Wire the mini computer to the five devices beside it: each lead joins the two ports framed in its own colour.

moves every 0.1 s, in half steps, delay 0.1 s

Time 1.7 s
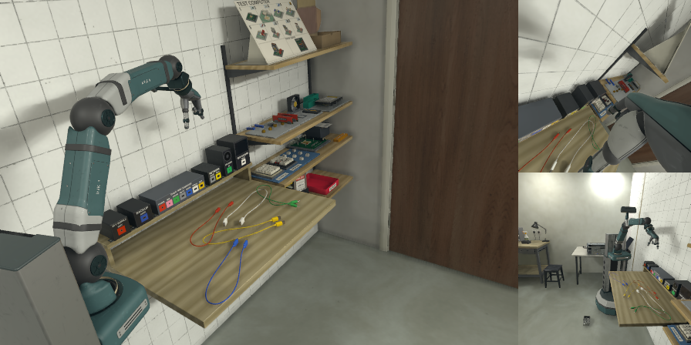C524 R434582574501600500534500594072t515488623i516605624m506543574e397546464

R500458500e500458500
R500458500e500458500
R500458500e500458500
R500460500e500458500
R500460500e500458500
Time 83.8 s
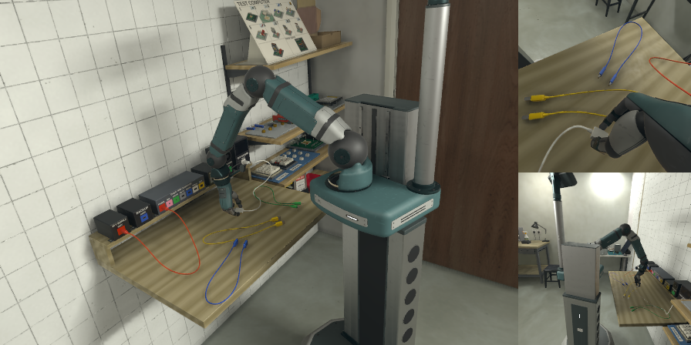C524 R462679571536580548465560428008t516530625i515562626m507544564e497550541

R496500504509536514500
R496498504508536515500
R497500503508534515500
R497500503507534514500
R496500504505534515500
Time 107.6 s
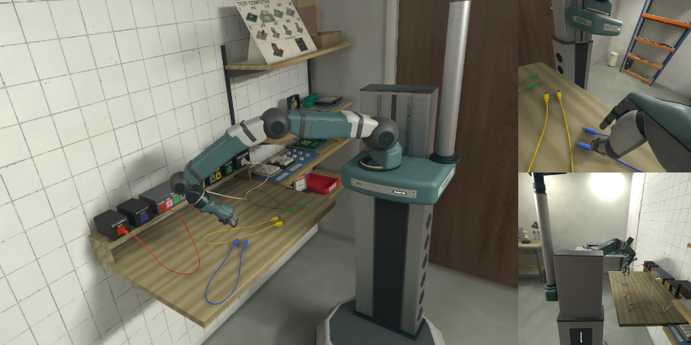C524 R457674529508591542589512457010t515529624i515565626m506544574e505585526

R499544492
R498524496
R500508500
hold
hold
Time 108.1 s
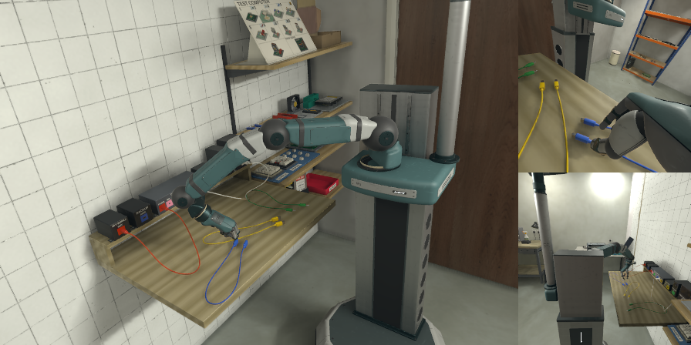C524 R457680528507591542590513457010t515529624i515565626m506544574e504590525

R504508514500502500500
R507518528500506500500
R508526534500506500500
R508532531501506499500
R505534518501504499500
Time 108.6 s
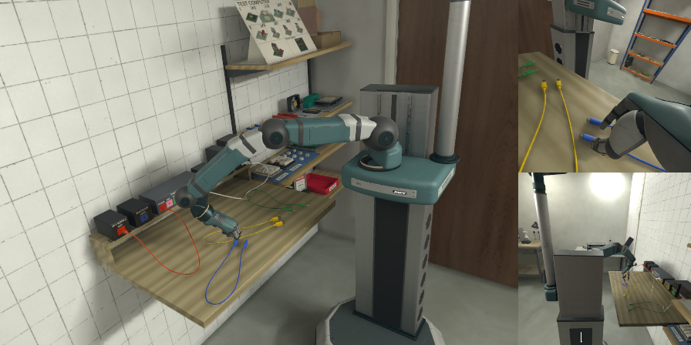C524 R458685534509591541588512454010t515529624i515565626m506544574e504592529

R500530506500502500500
R500526500
R500520500
R501512499
hold
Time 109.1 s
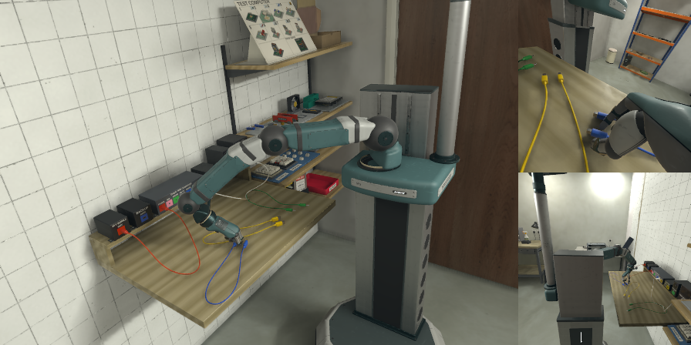C524 R459692535510591541587512453010t515529624i515565625m506544574e503597530

Rt500506500i500495500
hold
Ri500495500
Rt500505500i501494500
Rt500505500i501495500
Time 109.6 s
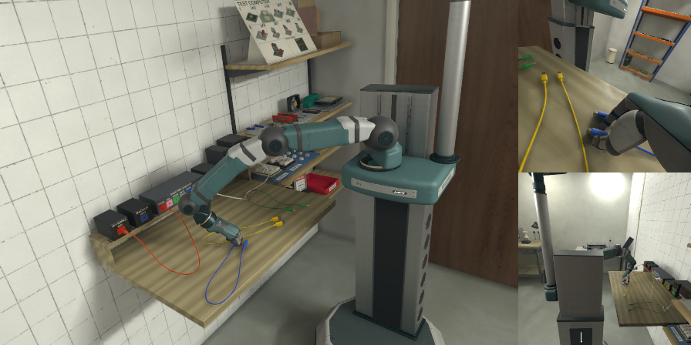C524 R459692535510591541587512453002t515534625i516559626m506544574e503597530

Rt500505500i501494500
Rt500503499i500496499
Rt501507497i501492497m500500498
Rt501511496i502489495m500500497
Rt501509497i502491497m500500497
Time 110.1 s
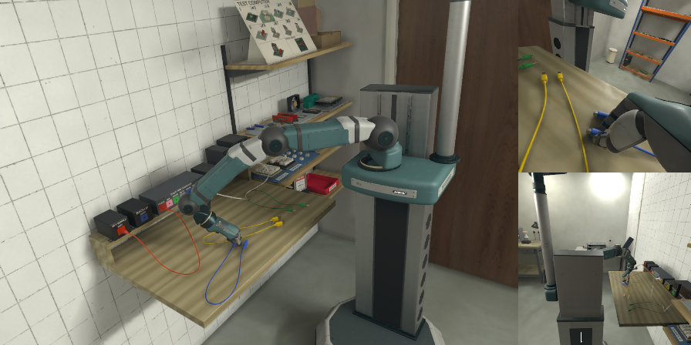C524 R459692535510591541587512453000t515536624i516556626m506544573e503597530

Rt500505498i500495498m500500497
Rt500504499i500496499m500500497
Rm500500497
Rm500500497
Ri501495498
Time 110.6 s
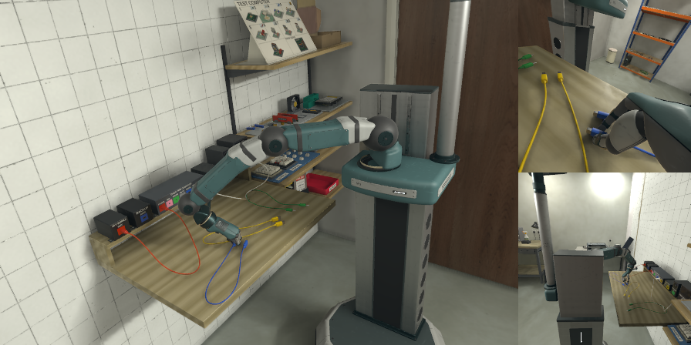C524 R459692535510591541587512453000t515536624i516557626m506544568e503597530

R500494500
R500468500504506504500t500504499i500496499
R500434500509512508500m500500501
R501408499512516511500
R501396499513518512500
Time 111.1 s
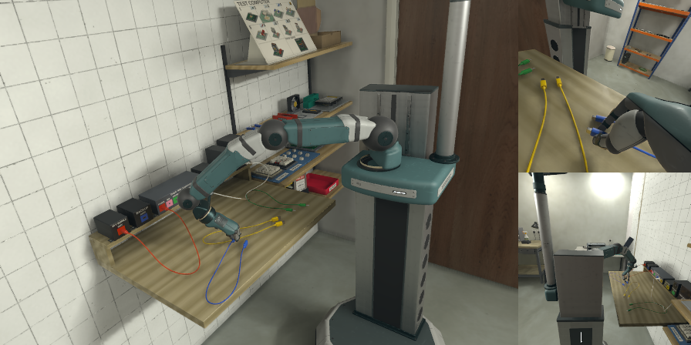C524 R459679535508589545583519447000t515536625i516557626m507544568e505583530

R500402500515524513500
R500418503515528516500
R499440504515530516500
R496456504515532516500i501495498
R495468506515532516500i501496498
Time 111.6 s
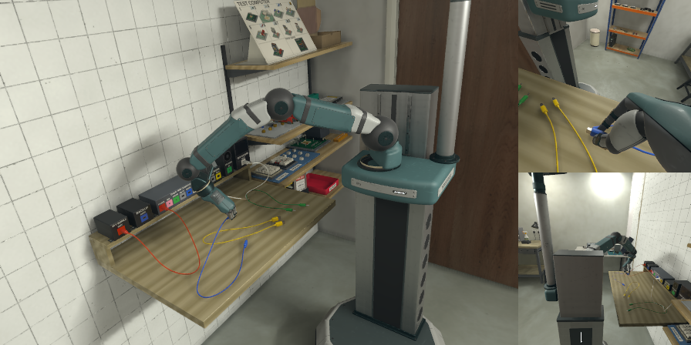C524 R458659536509583555562539432000t515536625i516557626m507544568e511564530

R495476506512532516500
R496480507512532516500t501504499
R496482507511534515500
R496484507509534516500
R495488506509534516500
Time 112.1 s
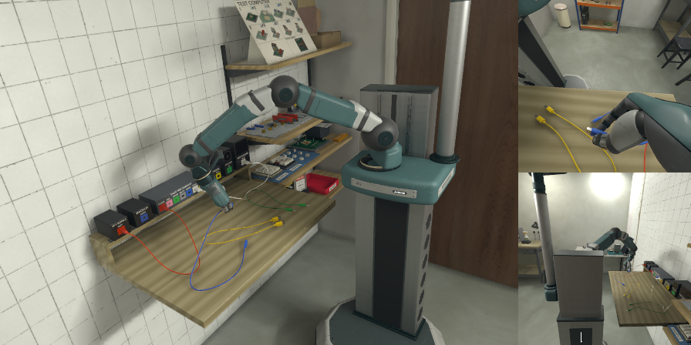C524 R457654537514578560536553423000t515536625i516557625m507544568e515557532

R496490504508534515500
R495490506507534517500
R495492509507534517500
R495492509507534517500
R496492507505534515500
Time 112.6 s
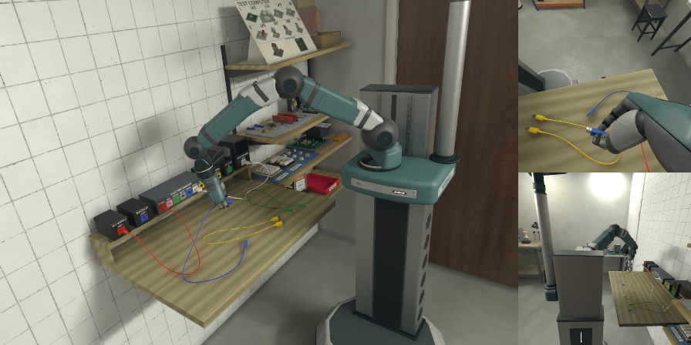C524 R456651539523577560498562421000t515536625i516557625m507544568e519551534

R496494507504536517500
R495496509504536517500
R496496507502536515500
R496496507501536514500
R496496510500534516500
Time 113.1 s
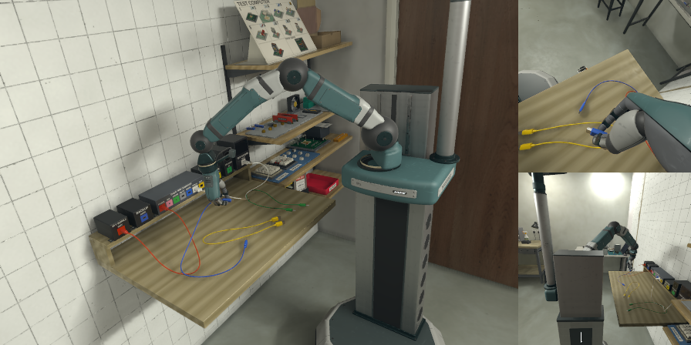C524 R456650541530579554467562429000t515536625i516557625m507544568e523546536

R496496510500534516500
R495496509500536516500
R496498507498536514500
R498498509497536516500
R496500510497536516500
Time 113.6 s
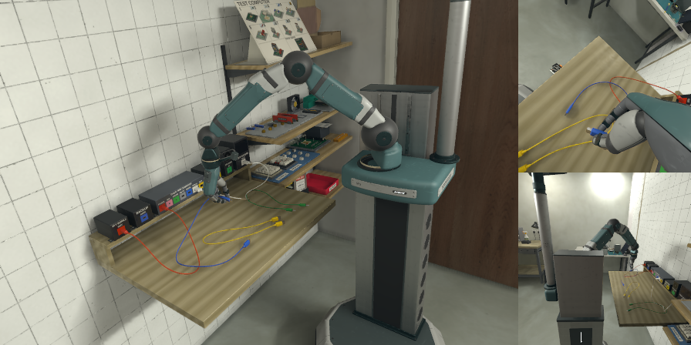C524 R455650543535584542437554445000t515536625i516557625m507544568e527541538

R496500510497534516500
R496500510495534514500
R498500509494534516500
R499500510494536516500
R498500511494536516500
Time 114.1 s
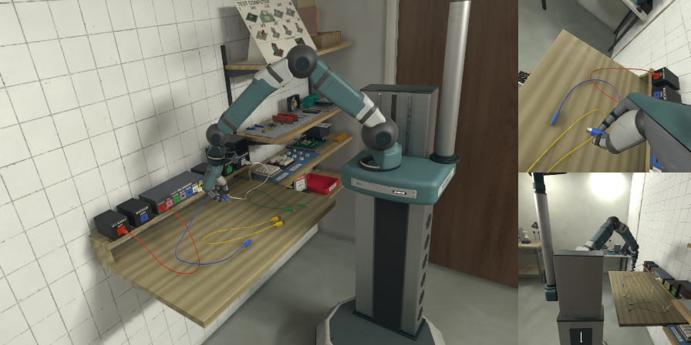C524 R454650545534590527415541467000t515536625i516557625m507544568e531538540

R496502510491534516500
R498504509491534516500
R499504510491534516500
R501502511491534516500
R501504511488532516500
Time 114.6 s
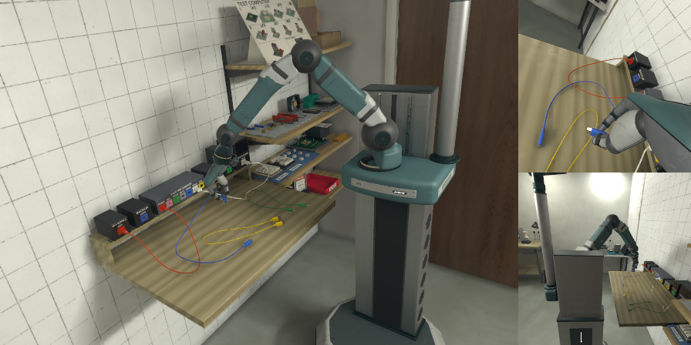C524 R453651547526596509404526494000t515536625i516557625m507544568e534535541

R499506510488532516500
R499508510488532516500
R499508510487532518500
R501510511487532518500
R501512511485532516500
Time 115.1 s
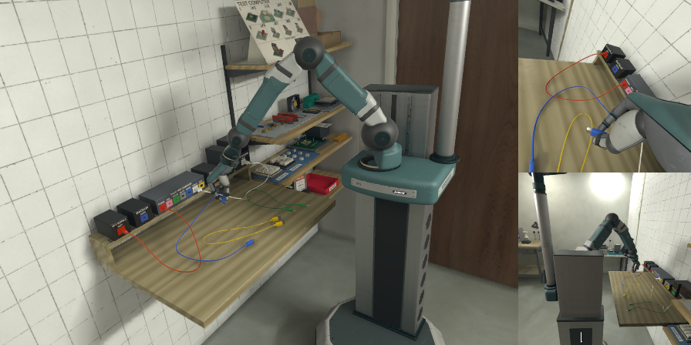C524 R452653549510599491403512522000t515536625i516557625m507544568e536534543

R501514511484532518500
R502516510484530518500
R502520510484530518500
R501524508483530519500
R501528508483528519500
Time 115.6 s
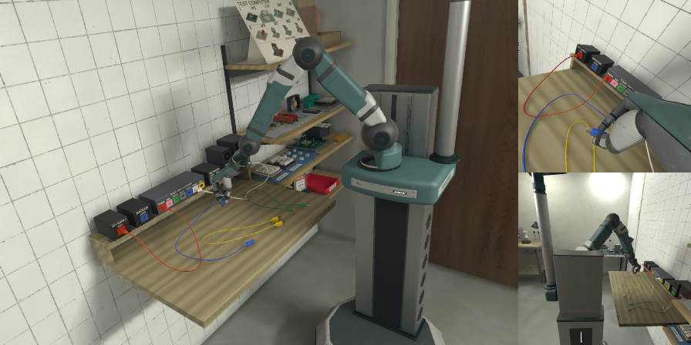C524 R451657551489596476412502548000t515536625i516557625m507544568e534535545

R502534510481528518500
R503548508480528520500
R502564507480526520500
R503586505480524520500
R504602504480522520500
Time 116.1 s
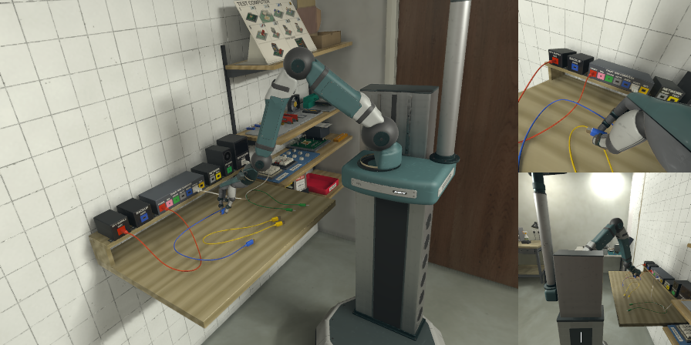C524 R451670552465587465427499568000t515536625i516557625m507544568e523547548

R506600502480520522500
R506584502480520525500
R506560502479520527500
R506540502479518530500
R504522501479516530500
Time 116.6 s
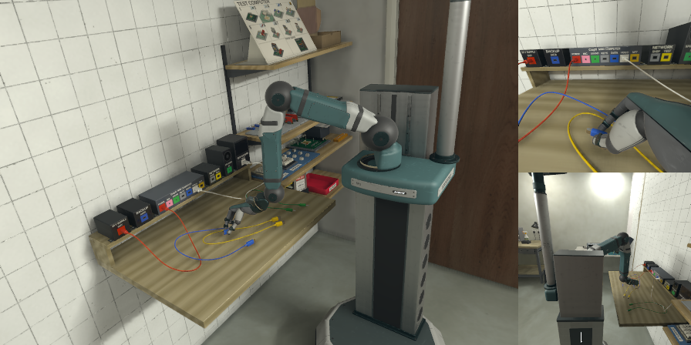C524 R451691552441569458441499581000t515536625i516557625m507544568e509572551

R504512501480514528500
R504508501483510525500
R503506503487508521500
R501504501
R500502500497502503500
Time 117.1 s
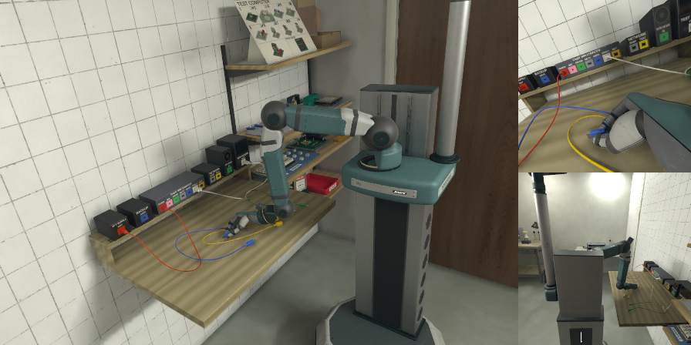C524 R452693552423546456450499587000t516536625i516557625m506544568e506583551

hold
Rt500505498i501495498
R500496500t500507498i501493498m500500499
R500470500493502499500t500511496i501489496m500500498
R500436500483506501500t501512496i502488496m500500497
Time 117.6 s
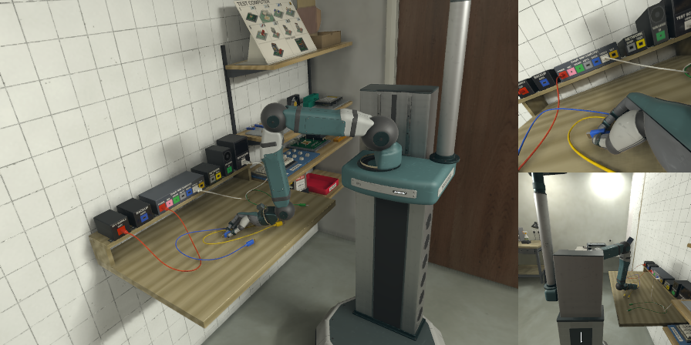C524 R452692552423546456451500587000t516536624i516556625m506544568e507581551

R500410500477508501500t500507498i501492498m500500497
R500396500475510502500t500506498i501494498
R499392501472512502500i501493498
R496396504469512502500t501508497i501492497m500501499
R492412509468514503500t501510497i501491497
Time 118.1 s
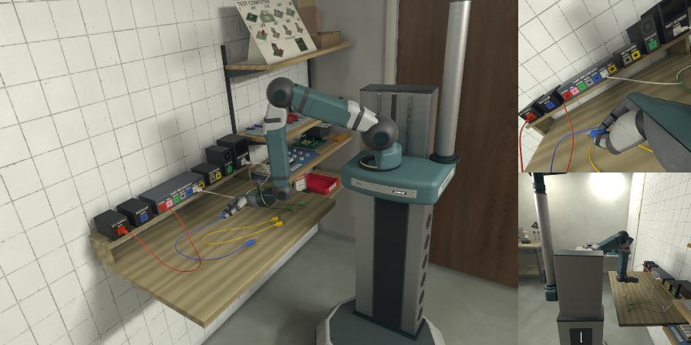C524 R451666553418534454459520589000t515536624i516556625m507544564e517555549

R487428515468516503500t501512496i502489496
R481446521466518502500t501513496i502488496m500500499
R479460524465518504500t501511496i502489496
R477472525466518505500t501512496i502488495
R475480528468518503500t501514495i502486494
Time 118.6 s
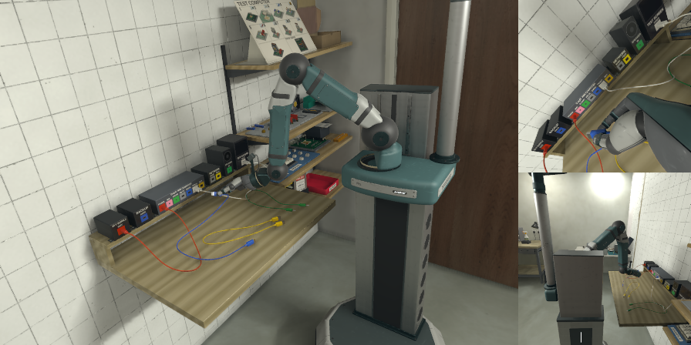C524 R446649558409515461473549583000t515537624i516555625m507545563e526544549

R475490531466520502500t501513496i502488496
R474494533468520503500t501511496i502490496
R474498533468520503500t501513496i502488496
R471502533468520503500t501511497i501489496
R471506533468520503500t502512496i502488496
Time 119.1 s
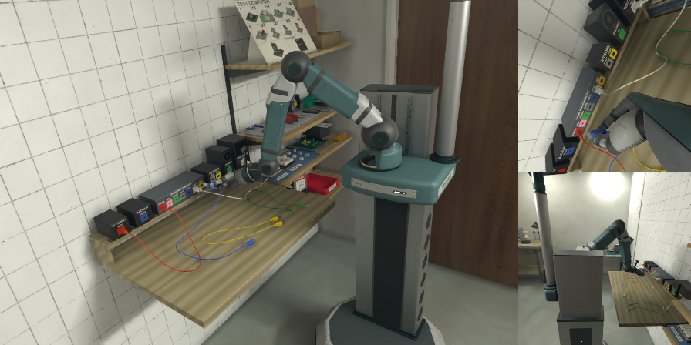C524 R439647566404503473483570569000t515537624i516556625m507545563e525545551

R472510531468520503500t501511496i502489496
R474512533468520503500t501513495i502488495
R475514531468520503500t501511497i502489496
R475520528469520505500t501507498i501494498
R475530526469520505500t501508497i501492497
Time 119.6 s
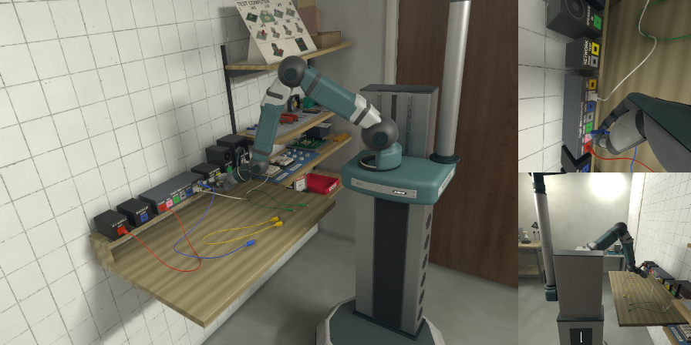C524 R431650575400494492491588547000t515537624i516556625m507545563e522550553

R476548521468520503500t501506498i501494498
R480560517468520503500i501494498m500500501
R478558515472518505500
R477546517476514503500
R474526520483512501500t501507498
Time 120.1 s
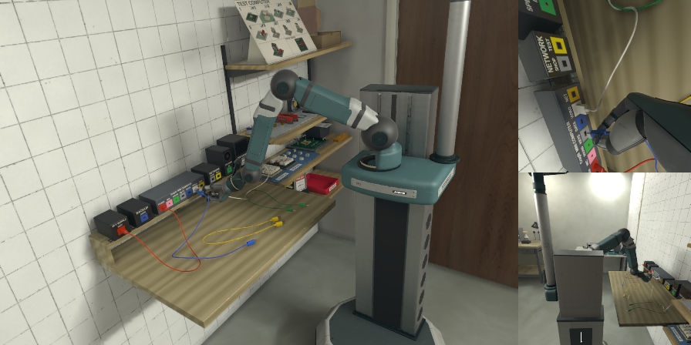C524 R424664582401491513493598520000t515536624i516556625m507545564e515562556

R474508520489508501500
R482500514494506500500t500507498
R491498508497502500500
hold
hold
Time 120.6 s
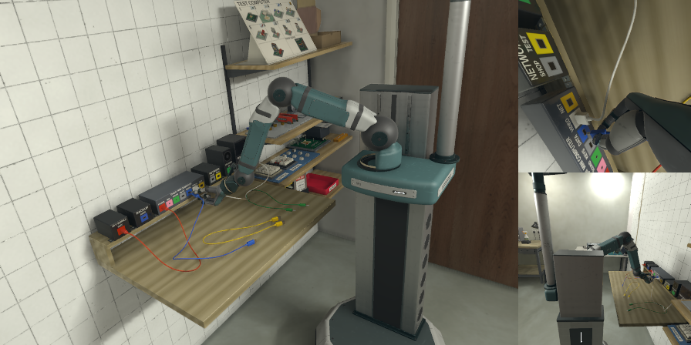C524 R420665585402491518494599514000t515536624i516556625m507545564e514564557

R500500500500500500500
hold
R500500500499500499500
R499498501497500492500
R496498504495502485500
R495498503493502483500
R495500503493502483500
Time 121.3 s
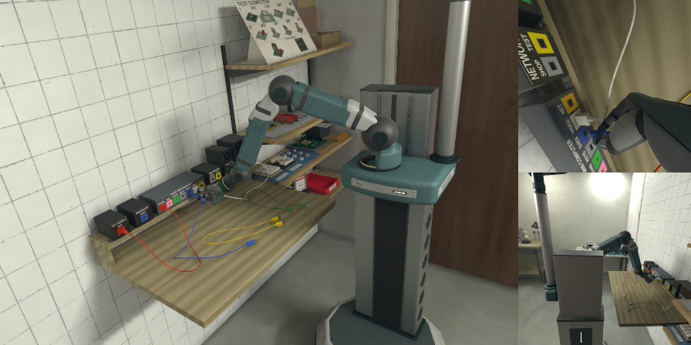C524 R419665586402500519502599511000t515536624i516556625m507545564e515562556

R495500503496500489500
R493498505
R493498507
R492498509500502500500
R492496509502502504500
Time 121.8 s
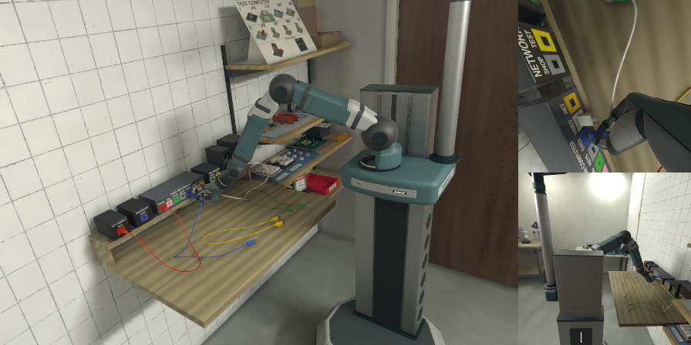C524 R418665587402505519507599509000t515536624i516556625m507545564e515562557

R495496506503500508500
R497496503505500515500i501493498
R497494503504500520500t502508498i501492497
R499496501502500510500t502510497i502490496
R499498501498500496500t502508498i502491497m500500499
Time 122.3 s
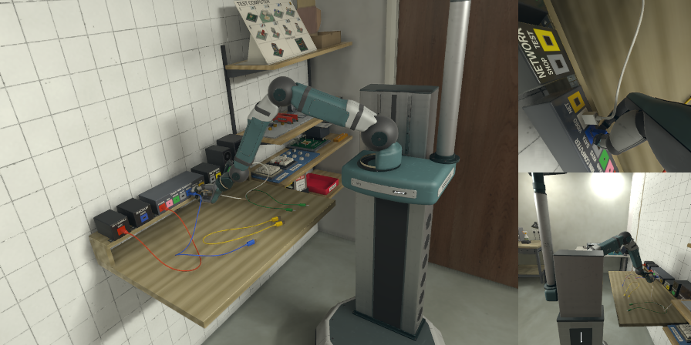C524 R417664588402495519497599512000t515537624i516557625m507545564e514564557

R500500503498500493500t502509497i502490496
Rt501511497i501488496
Rt502512496i502487495
Rt502513496i503486495
Rt502517494i503482493
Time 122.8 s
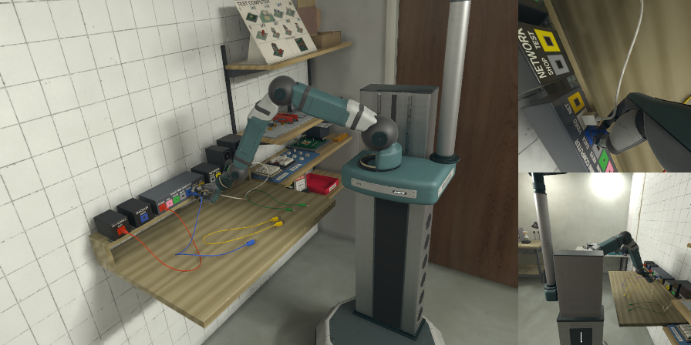C524 R417664588402498520500599511000t515537624i517556625m507545563e514563557

R497498500t504527488i505473486m500500501
Rt504532484i506468482
R496496502t504529486i506471484m499500500
R495494503t505531484i507468482m500500499
R491494508
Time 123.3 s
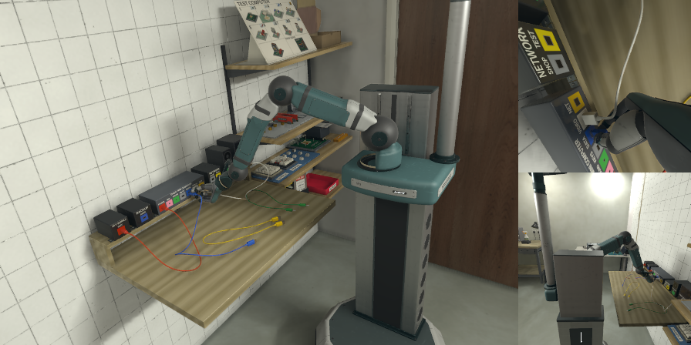C524 R417664588402498520501599511000t515539624i516556625m506545563e515563557

R484494512
R478494515
R476494518500502500500
R484494512
hold
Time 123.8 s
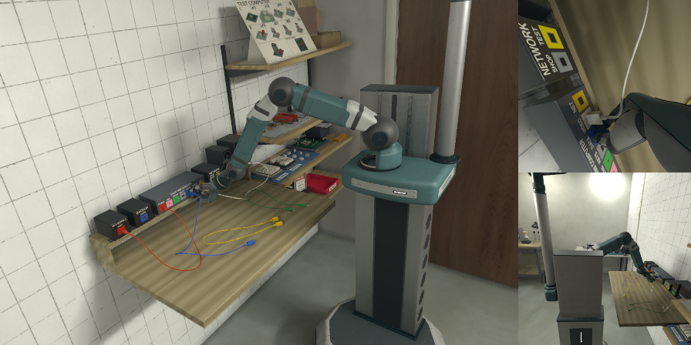C524 R415664589402499520502599511000t514539623i516556625m507545563e514564558

hold
R493496505t502516494i503482493
R500498500500500500500t500501500i500499500
R500500500t500498500i500502500
Rt500496500i499504500
Rt501492500i500506499m500500502
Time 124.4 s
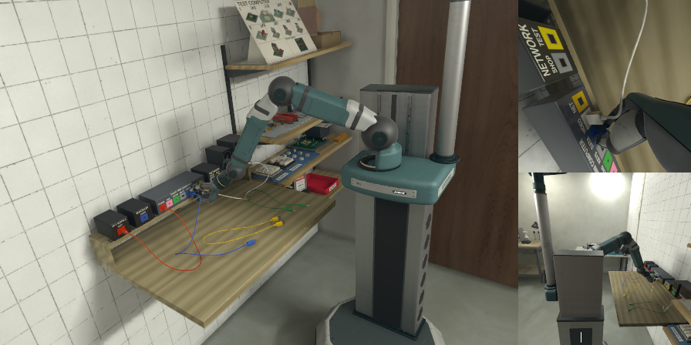C524 R415664589402499520502599510000t514537624i516559626m507545563e514564558

R500500500t501492500i499507499m500497504
Ri500507499m500500505
R504500498m500500504
R521500494t500499501i500500501m499502505
R542496489m499500506
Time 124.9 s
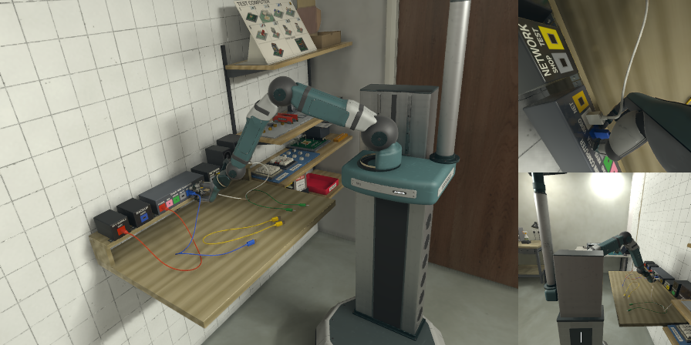C524 R416664589402499520502599511012t515529624i515567624m507544568e515563557

R560476481504498498500
R568454472507492495500i500498500m500499503
R567438466508490488500
R565436466506490481500
R561448471500492473500
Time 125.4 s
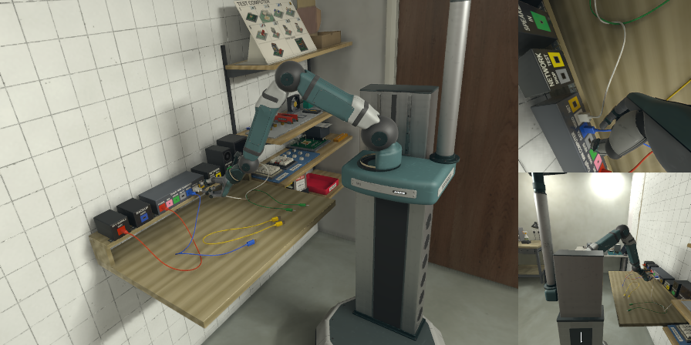C524 R432654582401505515507599515011t515528625i515565626m506543574e526545553

R558466474495494466500
R554478478492498464500
R551482481489500464500
R548486481489500464500
R547488483491500462500
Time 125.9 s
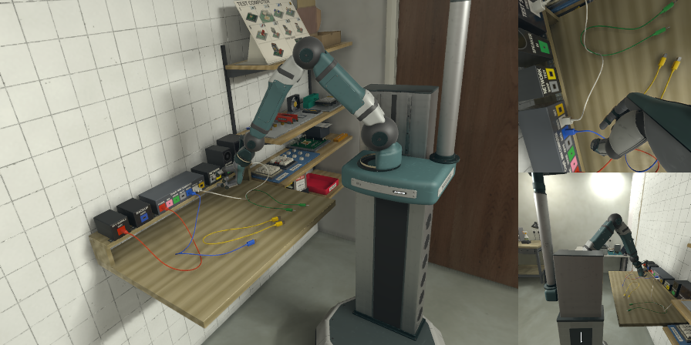C524 R449647575408538510539592509011t515528625i515565626m506543574e539532549

R546490484489500461500
R546492484489502461500
R544494483489502464500
R543494485489502464500
R542496486491502462500
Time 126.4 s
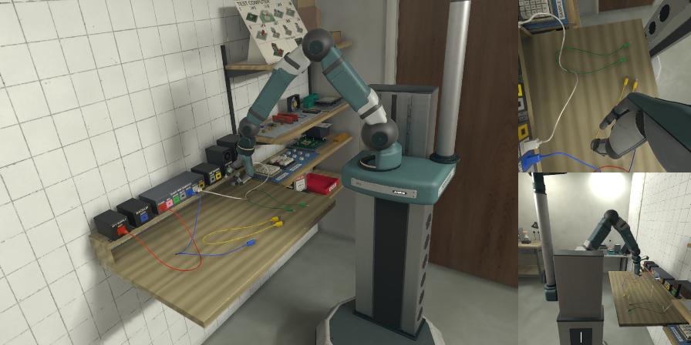C524 R461646572424564507564577501011t515528625i515565626m506543574e544529548

R543496485489502461500
R542496486491502462500
R542498486491502462500
R543498487491502462500
R542498486491502462500
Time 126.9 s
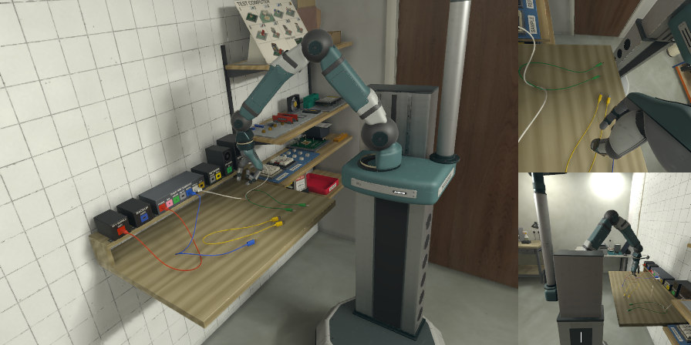C524 R474646568450586501586550494011t515528625i515565626m506543574e541531548

R540498488491502462500
R540498488492500464500
R540500488492500464500
R540500488494502465500
R533500489494502471500
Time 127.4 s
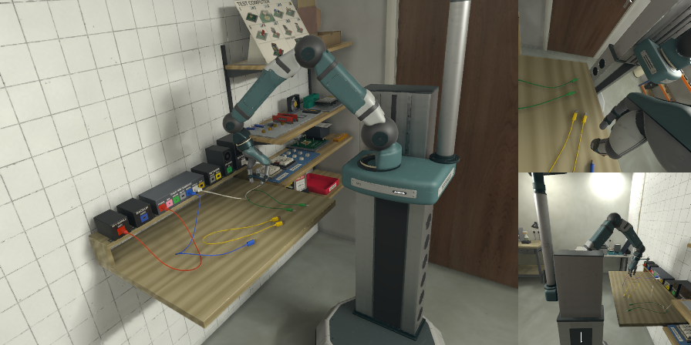C524 R486646564481598494598518490011t515528625i515565626m506543574e535535549

R526500491494500476500
R514500496496500486500
hold
hold
hold
